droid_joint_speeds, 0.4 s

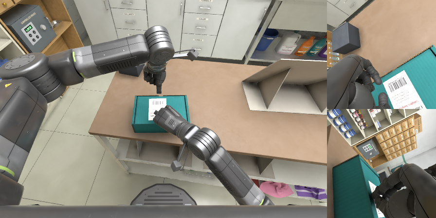R joints 0 18 -37 125 10 -43 -22, 378 11 932, 61 17 -77, 37 80 47, 0, tips 16 46 121, 25 53 126, 5 48 124, -10 42 59, -22 40 53. L joints 80 17 -82 92 60 -96 76, 465 21 1003, -31 7 -95, -95 -11 30, 7, tips 17 -31 106, 18 -63 108, 7 -43 74, -10 -40 66, -21 -39 60. Torso joints 373. Base. Head 0 55. Camera 63 -1 1454, 57 0 -82, 0 -100 0

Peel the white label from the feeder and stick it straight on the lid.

[0.00, 0.00, 0.00, 0.00, 0.00, 0.00, 0.00, 1.00, 0.000, 0.000, 0.000, 0.000, 0.000, 0.000, -0.001, 0.002, 0.002, 0.000, -0.001, 0.003, 0.002, -0.001, 0.003, -0.01, 0.20, 0.01, 0.19, -0.03, 0.05, -0.11, 0.93, 0.000, 0.000, 0.000, 0.000, 0.000, 0.000, 0.000, 0.000, 0.000, 0.000, 0.000, 0.000, 0.000, 0.000, 0.000, 0.000, 0.000, 0.000, 0.000, 0.00, 0.00]
